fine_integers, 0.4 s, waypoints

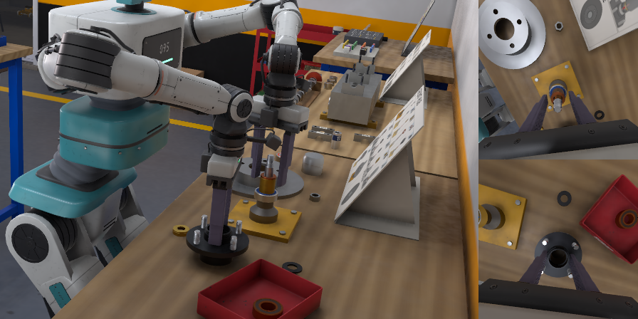R 394 -236 59, 0 0 -100, 17 -99 0, 56. L 433 -36 114, 0 0 -100, 97 -23 0, 54. Base. Camera 733 -1310 625, -26 90 -35, 94 31 10
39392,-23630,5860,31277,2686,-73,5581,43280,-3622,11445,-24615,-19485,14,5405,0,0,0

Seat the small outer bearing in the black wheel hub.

39720,-22253,13879,31025,4844,72,4216,42914,-1537,18833,-24625,-19504,8,6205,17,2,1
